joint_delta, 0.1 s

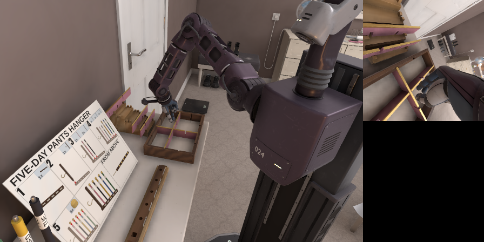R joints 6 118 -70 107 92 -54 117, 102 -538 859, -18 36 -92, -57 -80 -20, 6, tips 13 29 105, 21 47 107, 5 49 105, -8 34 53, -18 33 48. Torso joints 645. Base. Camera 585 283 1467, -46 -70 -54, -85 52 6

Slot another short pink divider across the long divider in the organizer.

R460497545533336483516509t500496500i500508499m500503500r500500502l500500501
